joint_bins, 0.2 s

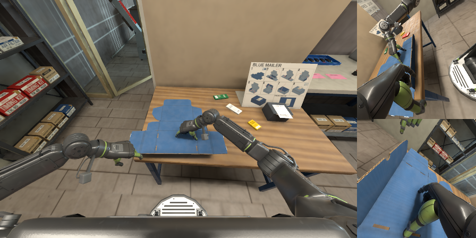R joints 41 26 -53 85 69 -64 -41, 467 -43 13, 0 1 -100, 18 98 1, 74, tips 15 -15 121, 15 104 124, 6 44 74, -10 40 66, -22 39 60. L joints 4 73 -27 131 79 -51 -30, 298 218 85, 1 0 -100, -34 94 0, 46, tips 16 -6 121, 15 -91 124, 6 -44 74, -10 -40 66, -21 -39 59. Torso joints 459. Base. Head 0 50. Camera 96 1 624, 64 0 -77, 0 -100 0

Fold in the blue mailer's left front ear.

128 128 128 128 128 128 128 157 128 129 128 128 128 128 128 128 128 128 128 128 128 128 128 126 112 125 109 124 126 112 128 129 129 129 128 128 128 128 128 128 128 128 128 128 128 128 128 128 128 128 128 128
